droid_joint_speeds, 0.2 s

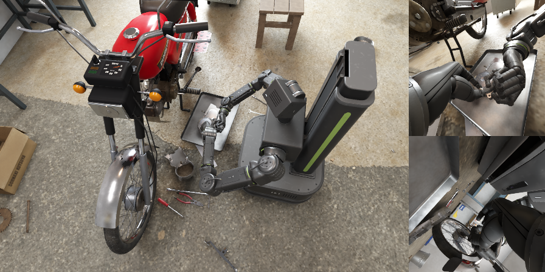R joints 16 52 -53 92 -25 52 -28, 419 -119 138, 69 72 -7, -72 69 0, 8, tips 15 25 91, 15 54 91, 6 36 62, -8 34 56, -18 33 50. L joints 58 22 -86 102 45 -45 48, 430 -110 161, -18 -28 -94, -72 69 -7, 0, tips 13 -31 105, 13 -47 106, 5 -37 57, -9 -35 51, -18 -34 46. Torso joints 38. Base. Camera 175 650 1551, 18 -44 -88, -97 -24 -7

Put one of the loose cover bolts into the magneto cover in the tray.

[-0.11, 0.43, 0.13, 0.03, 0.15, 0.52, -0.07, 0.90, 0.000, 0.000, 0.000, 0.000, 0.000, 0.000, 0.000, 0.000, 0.000, 0.000, 0.000, 0.000, 0.000, 0.000, 0.000, 0.02, -0.01, 0.05, -0.20, 0.02, -0.03, 0.03, 1.00, 0.000, 0.000, 0.000, 0.000, 0.000, 0.000, 0.000, 0.000, 0.000, 0.000, 0.000, 0.000, 0.000, 0.000, 0.000, 0.000, 0.000, 0.000, 0.00]
